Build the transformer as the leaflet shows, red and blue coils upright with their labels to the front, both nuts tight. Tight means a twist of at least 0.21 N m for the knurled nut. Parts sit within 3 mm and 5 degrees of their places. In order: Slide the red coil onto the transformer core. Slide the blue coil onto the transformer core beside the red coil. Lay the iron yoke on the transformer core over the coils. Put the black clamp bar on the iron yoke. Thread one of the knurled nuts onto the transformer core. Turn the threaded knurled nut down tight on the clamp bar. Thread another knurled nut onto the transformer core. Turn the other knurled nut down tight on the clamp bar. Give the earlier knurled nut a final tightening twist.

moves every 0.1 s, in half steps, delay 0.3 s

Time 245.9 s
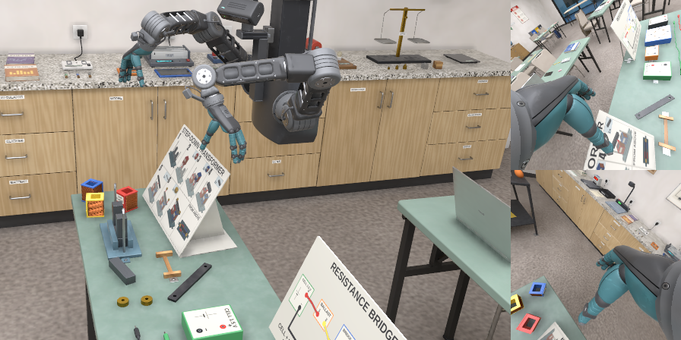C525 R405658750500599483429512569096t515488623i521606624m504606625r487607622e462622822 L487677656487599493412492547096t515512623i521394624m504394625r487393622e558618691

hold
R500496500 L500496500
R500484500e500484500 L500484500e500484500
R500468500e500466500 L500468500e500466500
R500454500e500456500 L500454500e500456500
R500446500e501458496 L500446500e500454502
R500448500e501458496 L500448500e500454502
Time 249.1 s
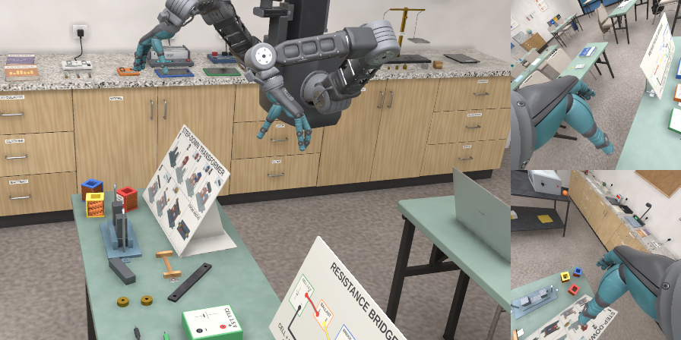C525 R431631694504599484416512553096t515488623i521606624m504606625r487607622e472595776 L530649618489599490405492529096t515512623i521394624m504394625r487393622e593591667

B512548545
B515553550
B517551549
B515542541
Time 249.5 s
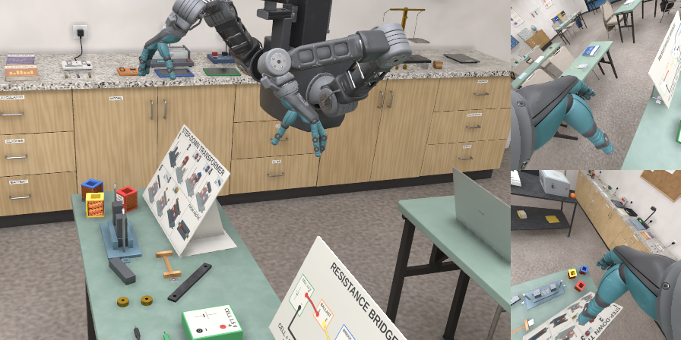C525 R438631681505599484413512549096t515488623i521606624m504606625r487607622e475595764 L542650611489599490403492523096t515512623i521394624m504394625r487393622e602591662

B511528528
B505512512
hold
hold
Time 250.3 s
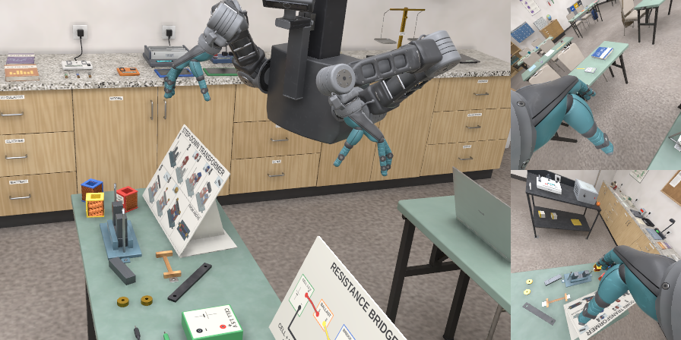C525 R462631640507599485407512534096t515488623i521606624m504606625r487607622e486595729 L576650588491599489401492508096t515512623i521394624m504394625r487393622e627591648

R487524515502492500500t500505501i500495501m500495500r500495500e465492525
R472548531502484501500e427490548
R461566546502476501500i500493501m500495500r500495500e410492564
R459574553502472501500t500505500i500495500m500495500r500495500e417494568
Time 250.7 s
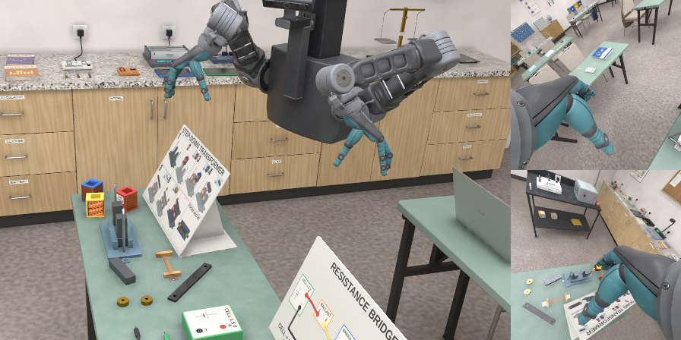C525 R463631640507599485407512534096t515488623i521606624m504606625r487607622e486595729 L576650588491599488401492508096t515512623i521394624m504394625r487393622e627591648

R459580555504472501500m500495500r500495500e417506566
R457580555504472501500t500509501i500497500m500498500e416520563
R455580554502472501500t500502500i500499500
R455580554502472501500i500501500m500499500
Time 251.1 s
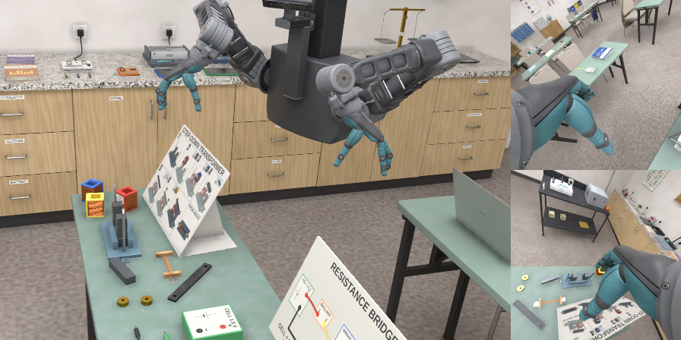C525 R456643648508599488402510519090t515494624i521598626m504600625r488600622e470593741 L576650588491599489401492508096t515512623i521394624m504394625r487393622e627591648

R457580553504472501500t500497500i500501500
R457580553505472503500
R457580555503472503500t500499500
R457580555502472501500
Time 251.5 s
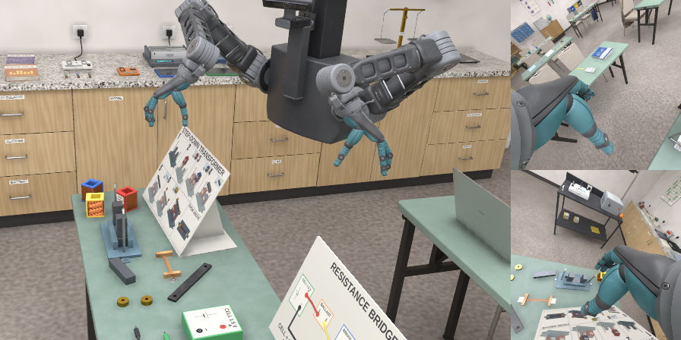C525 R447660660509599491400509499083t515499624i521596625m504598625r488597622e455597754 L576650588491599489401492508096t515512623i521394624m504394625r487393622e627591648

R457580555502472501500
R457578553503472503500e449558565
R457578553501472504500e444578570
R457580553500472502500e453578572
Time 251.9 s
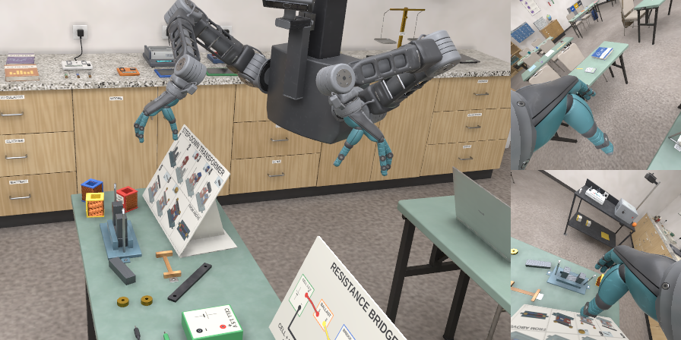C525 R438677672508600496403507479085t515497624i521596625m504597625r488597622e445603767 L576649588491599488401492508096t515512623i521394624m504394625r487393622e627591648

R457580553500472502500e464576574
R457580553501472504500e472582572
R457580555501472504500e480580574
R457580555500472502500e490574570
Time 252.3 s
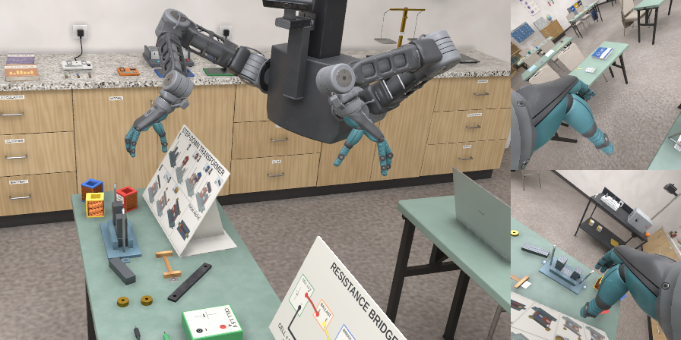C525 R430694683507600498409505459085t515497624i521596625m504597625r488597622e435617781 L576649588491599488401492508096t515512623i521394624m504394625r487393622e627591648

R457580553500472502500e496570571
R459580553501474504500e502562563
R462578550499474504500e507554556
R467574543499476502500e507542539
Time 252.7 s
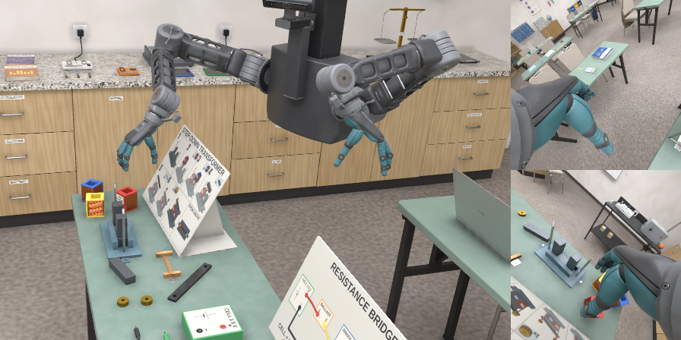C525 R421711695504600500419504441085t515497624i521596625m504597625r488597622e430633797 L576649588491599488401492508096t515512623i521394624m504394625r487393622e627591648

R478566528499480502500e505530519
R487558515500484502500e502524508 Le500500500
R497534507500490502500
hold
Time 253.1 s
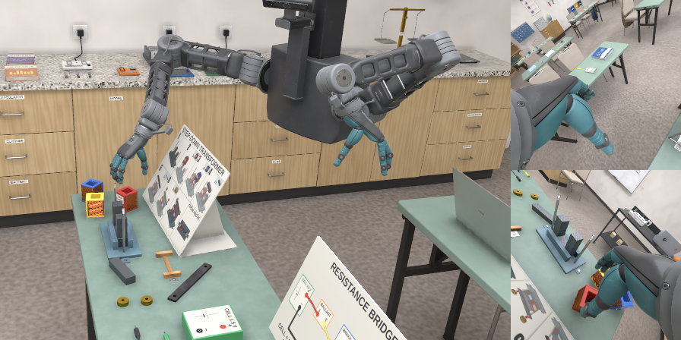C525 R413727706502600501432502427085t515497624i521596625m504597625r488597622e432644808 L576649588491599488401492508096t515512623i521394624m504394625r487393622e627591648

R500502498
hold
R498496500t500505500i500495500m500495500r500495500
R492484502
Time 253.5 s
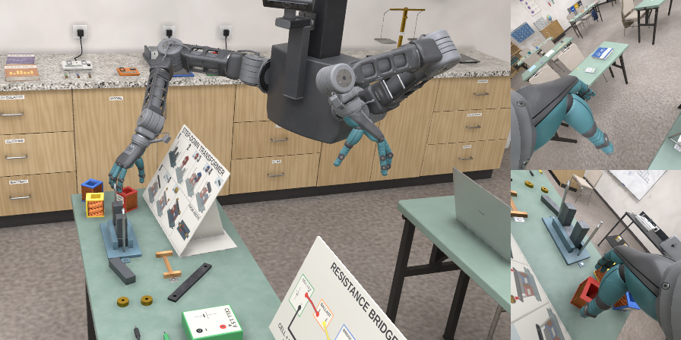C525 R411735708500600501438501422085t515497624i521596625m504597625r488597622e432647809 L576649588491599488401492508096t515512623i521394624m504394625r487393622e627591648

R484474504500502498500t500505500i500495500m500495500r500495500
R484496504i500499500m500499500r500496500
R490524502500502500500t500510500i500495500m500497500
R496538501t500503500i500497500m500497500
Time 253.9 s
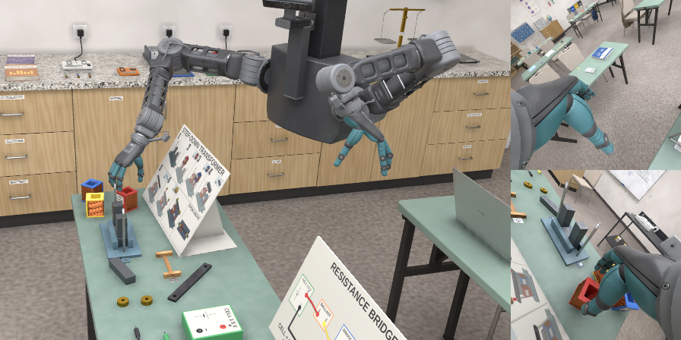C525 R410733708500600501438501422076t515502624i521592625m504592625r488592622e432647809 L576649588491599488401492508096t515512623i521394624m504394625r487393622e627591648

R498534500500502500500t500511500i500494500m500496500
R500534500t500497500i500501500m500499500
R500536500i500501500
R500534500
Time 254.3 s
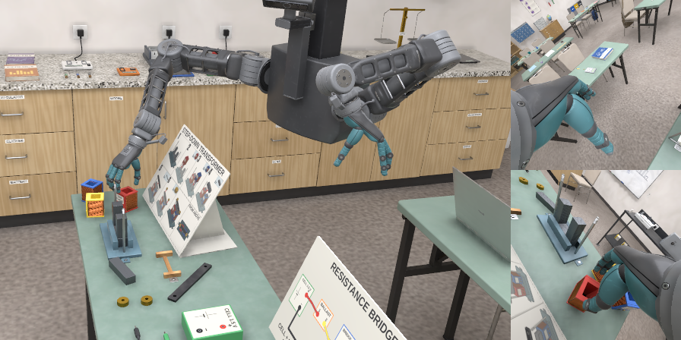C525 R408737708501600501437501423066t515508625i521588625m504589625r488589622e432648809 L576649588491599488401492508096t515512623i521394624m504394625r487393622e627591648

R500526500
R500514500
hold
hold
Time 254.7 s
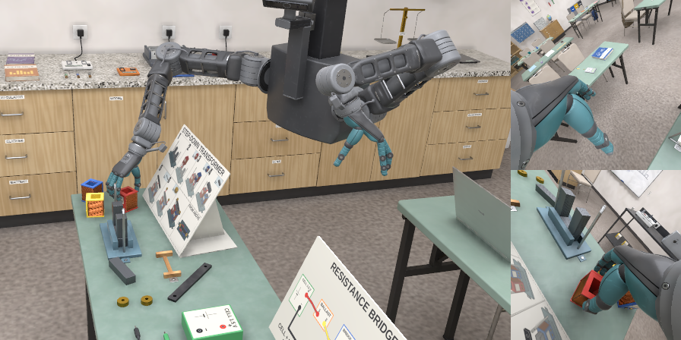C525 R408744708501600501436502423068t515506625i521588625m504589625r488589622e431650806 L576649588491599488401492508096t515512623i521394624m504394625r487393622e627591648

R500500500t500504500i500495500m500495500r500495500
hold
Rt500504500i500495500m500495500r500495500
Rt500504500i500495500m500495500r500495500
Rt500499500i500495500m500495500r500495500
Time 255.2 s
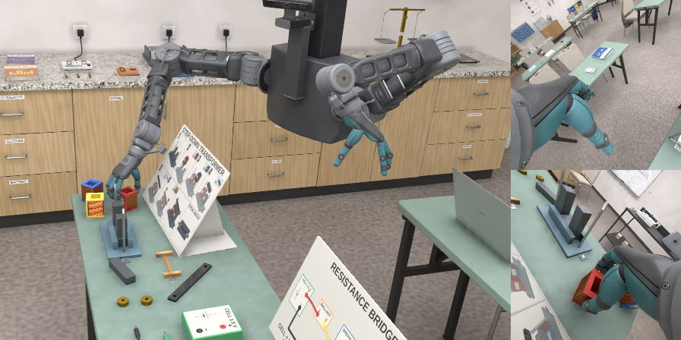C525 R408745708501600501436501423064t515507625i521586625m504586625r488587622e431651806 L576649588491599488401492508096t515512623i521394624m504394625r487393622e627591648

Ri500495500m500495500r500495500
Ri500495500m500495500r500495500
Ri500495500m500495500r500495500
Rt500501500i500499500m499500500r500494500
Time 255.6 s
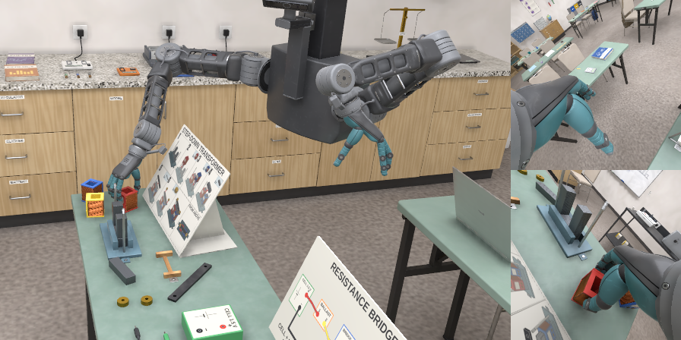C525 R408745709501600501436501423057t515508625i521580625m504580625r488581622e431651806 L576649588491599488401492508096t515512623i521394624m504394625r487393622e627591648

Rt500515499i500494499m500498499r500496500
Rt501529496i500488497m500495498r500497499
Rt502538493i500482496m501491498r500495499
Rt502535493
Rt502537492i499479496m500488498
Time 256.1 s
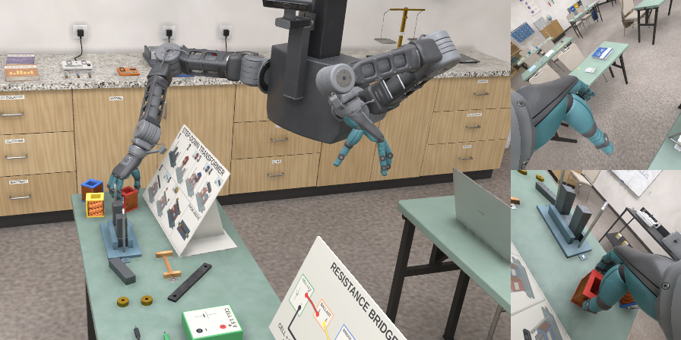C525 R408745708501600501436501423055t515507624i521576625m504577625r488575622e431651806 L576649588491599488401492508096t515512623i521394624m504394625r487393622e627591648

hold
Rm500489497
hold
hold
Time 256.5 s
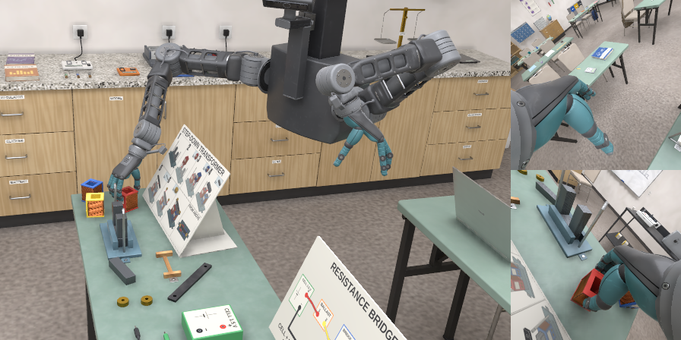C525 R408745709501600501436501423051t516510624i521576625m504576625r487576622e431651806 L576649588491599488401492508096t515512623i521394624m504394625r487393622e627591648

hold
hold
R498500500
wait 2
Rt500537491i500480495r501494499
hold
R500484502
R500454502
R499422496
R500402490e507466523
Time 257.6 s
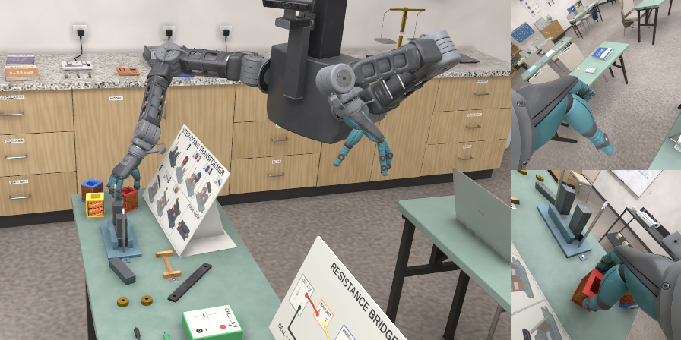C525 R408745709501600501436502423051t516510624i521576625m504576625r488575622e431651806 L576649588491599488401492508096t515512623i521394624m504394625r487393622e627591648

R501398477e503464503
R501402459
R501412440500504500500
R502418428500512500500
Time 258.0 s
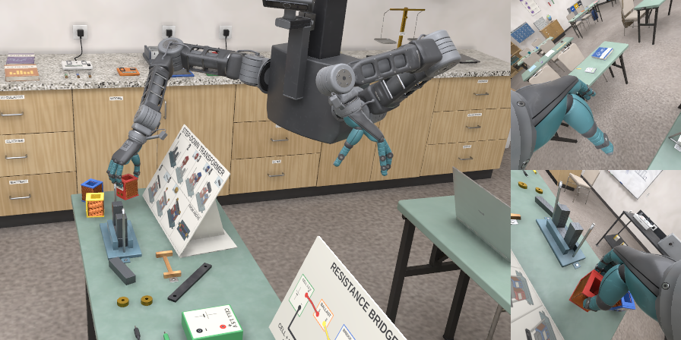C525 R408729707501600501436501423051t516510624i521576625m504575625r488575622e432647810 L576649588491599488401492508096t515512623i521394624m504394625r487393622e627591648

R500424422500520500500
R500426420498522500500
R500426420498522500500
R502428419498522500500e503460415
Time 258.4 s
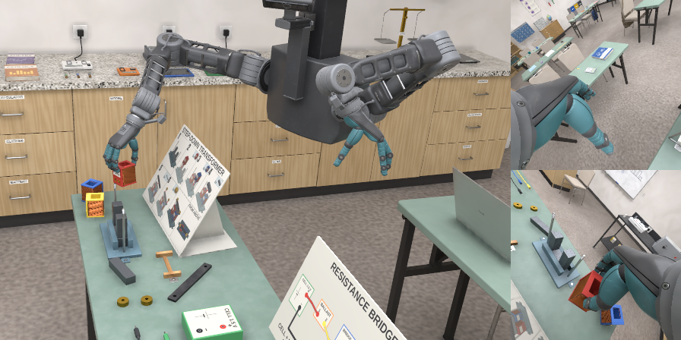C525 R408711695501600501432501427051t516510624i521576625m504575625r488575622e431640803 L576649588491599488401492508096t515512623i521394624m504394625r487393622e627591648

R502440413500522500500
R501454407500522500500
R500494422498522500500
R498542449498520500500
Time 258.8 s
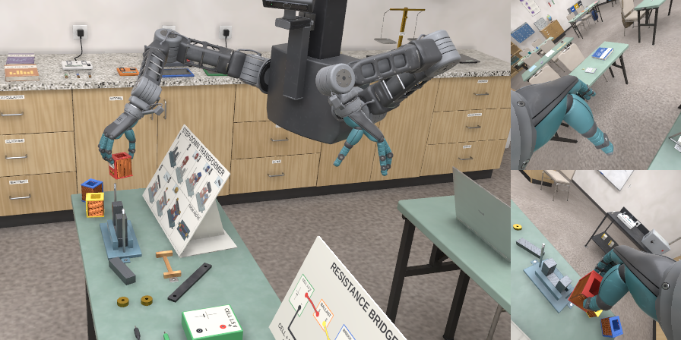C525 R408697678501600500421501439051t515510624i521576625m504575625r488575622e430633786 L576649588491599488401492508096t515512623i521394624m504394625r487393622e627591648

R497578478498520500500
R499580494498518500500
R498566499499514502500
R496552501500510502500
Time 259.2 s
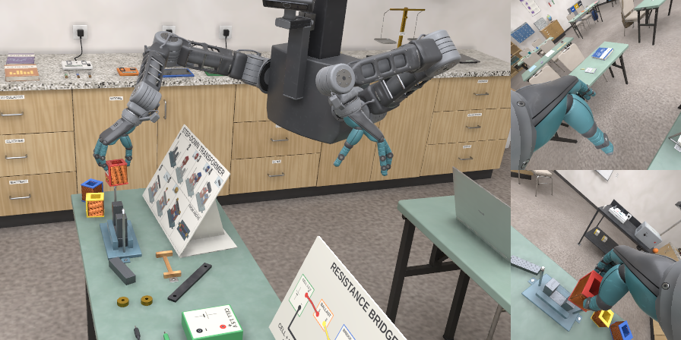C525 R408700664502600499412501452051t516510624i521576625m504576625r488575622e432632767 L576649588491599488401492508096t515512623i521394624m504394625r487393622e627591648

R500534500500506500500
R500512500
hold
hold
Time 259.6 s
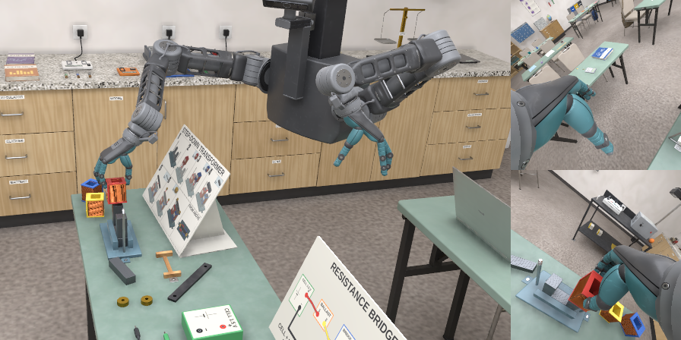C525 R408713663501600499408500460051t516510624i521576625m504575625r488575622e432638762 L576649588491599488401492508096t515512623i521394624m504394625r487393622e627591648

R500498500
R500498500502500501500
R500498498507498504500
R501496498512496506500
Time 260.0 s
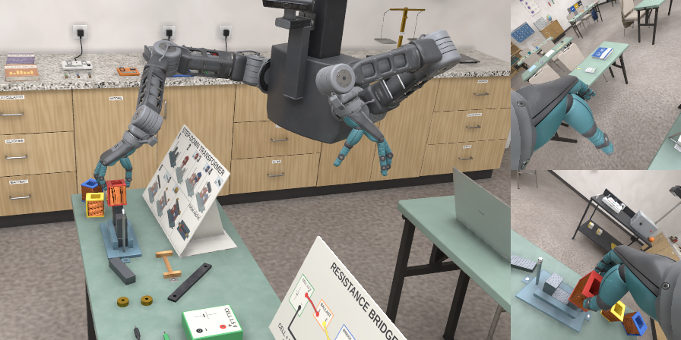C525 R408714663501600498408500461051t516510624i521576625m504575625r488575622e432639762 L576649588491599488401492508096t515512623i521394624m504394625r487393622e627591648

R501496498509498504500
R500498498507498503500
hold
R500498500
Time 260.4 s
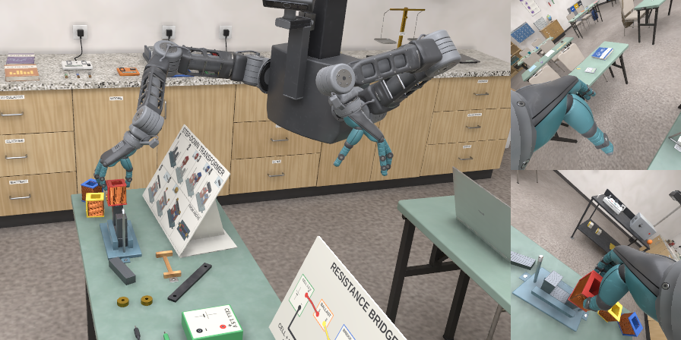C525 R408714663499600504409500459051t516510624i521576625m504575625r488575622e432638760 L576649588491599488401492508096t515512623i521394624m504394625r487393622e627591648

hold
hold
R500502500500500502500
R502506500
R502510500
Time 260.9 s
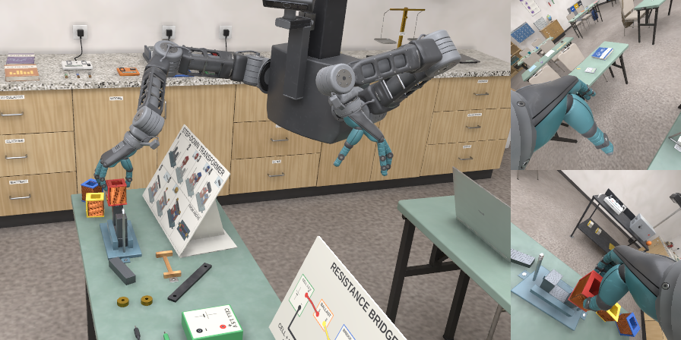C525 R408714663498600506409500459051t516510624i521576625m504575625r488575622e433638759 L576650588491599488401492508096t515512623i521394624m504394625r487393622e627591648

R501512498502500500500
R500516498
R500522498
R498532500
